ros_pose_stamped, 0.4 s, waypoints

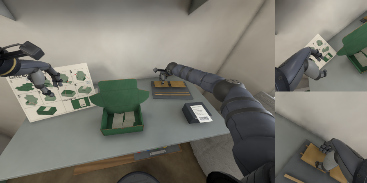R 744 -316 896, 1 0 -100, 99 -15 1, 40, tips 15 20 124, 21 74 126, 4 74 125, -12 75 121, -28 77 109. L 447 250 1175, 0 0 -100, -100 0 0, 40, tips 15 -19 124, 24 -74 125, 6 -74 125, -10 -40 66, -21 -39 60. Base. Camera 131 -13 1427, 70 -11 -71, -16 -99 0
right_pose: {position: {x: 0.7444, y: -0.3165, z: 0.8963}, orientation: {x: 0.757, y: 0.653, z: 0.004, w: 0.004}}
right_gripper: {position: 0.0396}
right_thumb: {thumb_x: 0.0150, thumb_y: 0.0196, thumb_z: 0.1243}
right_index: {index_x: 0.0214, index_y: 0.0744, index_z: 0.1258}
right_middle: {middle_x: 0.0037, middle_y: 0.0742, middle_z: 0.1254}
right_ring: {ring_x: -0.0122, ring_y: 0.0748, ring_z: 0.1214}
right_little: {little_x: -0.0279, little_y: 0.0768, little_z: 0.1091}
left_pose: {position: {x: 0.4467, y: 0.2498, z: 1.1747}, orientation: {x: -0.708, y: 0.706, z: 0.003, w: 0.000}}
left_gripper: {position: 0.0396}
left_thumb: {thumb_x: 0.0151, thumb_y: -0.0194, thumb_z: 0.1241}
left_index: {index_x: 0.0239, index_y: -0.0740, index_z: 0.1253}
left_middle: {middle_x: 0.0064, middle_y: -0.0739, middle_z: 0.1249}
left_ring: {ring_x: -0.0098, ring_y: -0.0398, ring_z: 0.0659}
left_little: {little_x: -0.0211, little_y: -0.0389, little_z: 0.0597}
base: {forward: 0.0000, left: 0.0000, turn_left: 0.000}

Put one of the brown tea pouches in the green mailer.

right_pose: {position: {x: 0.7224, y: -0.3141, z: 0.8692}, orientation: {x: 0.757, y: 0.653, z: 0.004, w: 0.004}}
right_gripper: {position: 0.0384}
right_thumb: {thumb_x: 0.0149, thumb_y: 0.0197, thumb_z: 0.1247}
right_index: {index_x: 0.0214, index_y: 0.0727, index_z: 0.1258}
right_middle: {middle_x: 0.0037, middle_y: 0.0733, middle_z: 0.1254}
right_ring: {ring_x: -0.0122, ring_y: 0.0740, ring_z: 0.1214}
right_little: {little_x: -0.0279, little_y: 0.0759, little_z: 0.1091}
left_pose: {position: {x: 0.4457, y: 0.2504, z: 1.1740}, orientation: {x: -0.708, y: 0.706, z: 0.003, w: 0.000}}
left_gripper: {position: 0.0406}
left_thumb: {thumb_x: 0.0150, thumb_y: -0.0194, thumb_z: 0.1241}
left_index: {index_x: 0.0239, index_y: -0.0731, index_z: 0.1254}
left_middle: {middle_x: 0.0064, middle_y: -0.0732, middle_z: 0.1251}
left_little: {little_x: -0.0209, little_y: -0.0389, little_z: 0.0598}
